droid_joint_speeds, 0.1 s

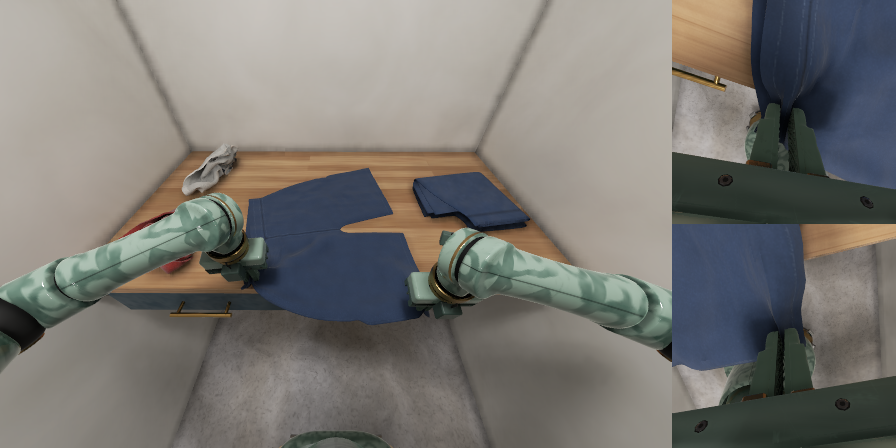R joints 60 49 -67 136 99 -123 120, 376 -183 863, 17 1 -99, 0 -100 -1, 4. L joints 61 44 -61 121 102 -125 116, 444 194 866, 15 1 -99, 11 -99 0, 10. Torso joints 279. Base. Head 0 46. Camera 171 0 1315, 70 0 -72, 0 -100 0

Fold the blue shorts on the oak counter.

[0.09, -0.01, -0.17, 0.14, 0.28, -0.18, 0.36, 0.98, 0.04, 0.08, -0.10, 0.18, 0.30, -0.10, 0.25, 0.94, 0.000, 0.000, 0.000, 0.00, 0.00, 0.00]
